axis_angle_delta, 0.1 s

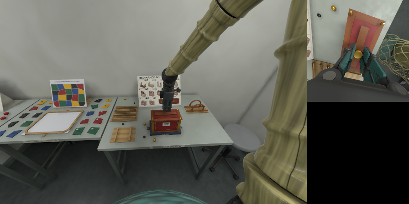R 621 -246 206, 1 -1 -100, -98 21 -1, 22. Base. Camera 134 -23 648, 78 -21 -59, -26 -97 0

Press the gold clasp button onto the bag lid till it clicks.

position: 0.0 0.1 0.0; gripper: 0.0
base: 0.0 0.0 0.0
